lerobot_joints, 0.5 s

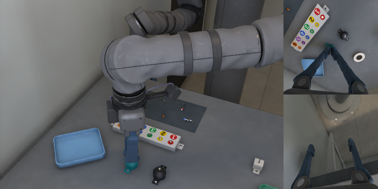R joints -12 -8 -7 122 46 -143 58, 315 -171 692, 0 0 -100, 0 100 0, 124. L joints 71 11 -80 59 -142 103 151, 638 65 817, 0 0 -100, 68 74 0, 4. Camera 992 384 1371, -61 -49 -63, -63 78 0
{"right_j1.pos": -12.5, "right_j2.pos": -7.8, "right_j3.pos": -7.1, "right_j4.pos": 122.0, "right_j5.pos": 46.1, "right_j6.pos": -142.5, "right_j7.pos": 57.8, "right_grip.pos": 100, "left_j1.pos": 71.0, "left_j2.pos": 11.4, "left_j3.pos": -79.6, "left_j4.pos": 58.5, "left_j5.pos": -141.6, "left_j6.pos": 103.4, "left_j7.pos": 151.3, "left_grip.pos": 3}

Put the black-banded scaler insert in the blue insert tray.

{"right_j1.pos": -12.5, "right_j2.pos": -7.8, "right_j3.pos": -7.1, "right_j4.pos": 122.0, "right_j5.pos": 46.1, "right_j6.pos": -142.5, "right_j7.pos": 57.8, "right_grip.pos": 100, "left_j1.pos": 72.1, "left_j2.pos": 11.8, "left_j3.pos": -80.3, "left_j4.pos": 59.4, "left_j5.pos": -140.7, "left_j6.pos": 104.1, "left_j7.pos": 148.1, "left_grip.pos": 0}
